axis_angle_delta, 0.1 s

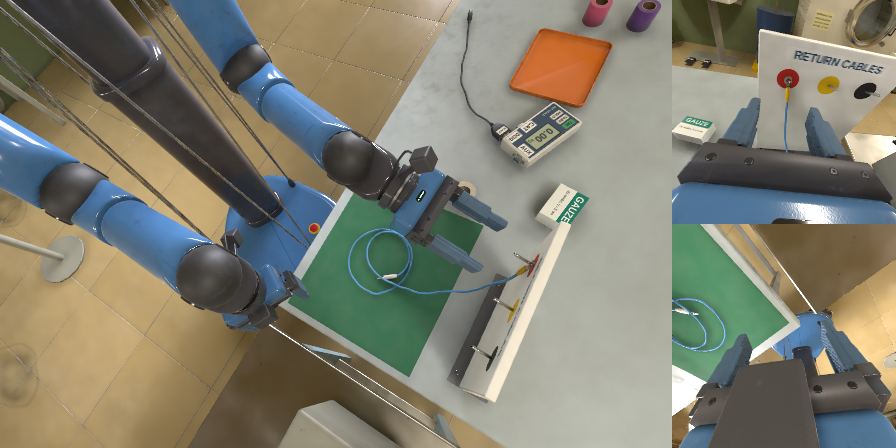R 530 49 121, 0 0 -100, 0 -100 0, 94. L 646 370 223, 87 41 -28, 43 -90 0, 60. Camera 742 203 730, -43 2 -90, 48 85 -21

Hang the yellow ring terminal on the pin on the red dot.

right position: 0.0 0.0 0.0; rotation: 0.21 -0.98 0.02 0.1
left position: -3.0 -1.3 0.6; rotation: 0.44 -0.90 -0.05 0.2
